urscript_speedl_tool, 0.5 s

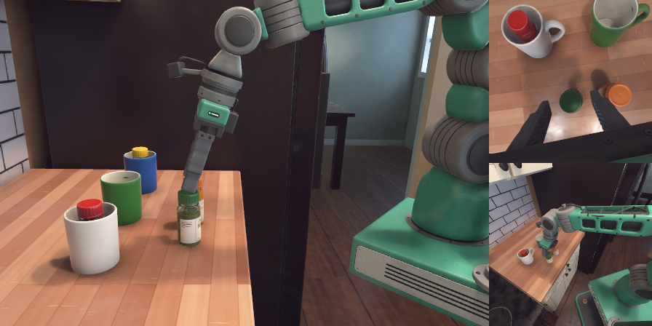R -92 217 613, -30 95 -4, -12 0 99, 62. Camera 1257, 1 29 96, 100 -3 0

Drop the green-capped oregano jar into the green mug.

speedl(in_tool([-0.007, 0.001, 0.040, 0.00, -0.01, 0.00]), a=5)
rq_move(205)
